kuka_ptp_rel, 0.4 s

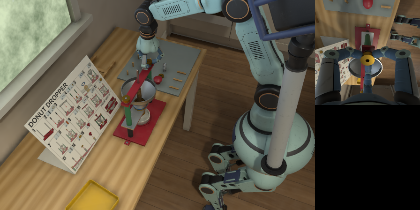R joints 2 15 93 1 63 -157, 480 -13 250, 0 1 -100, -91 42 1, 26, tips 0 -21 132, 19 9 132, -17 12 132. Torso joints 229. Base. Camera 86 862 1120, 24 -60 -77, -93 -37 0

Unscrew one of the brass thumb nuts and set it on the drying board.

PTP_REL {A1 -0.03, A2 -0.17, A3 -0.41, A4 -0.05, A5 0.58, A6 -7.64}
GRIP(11.4)
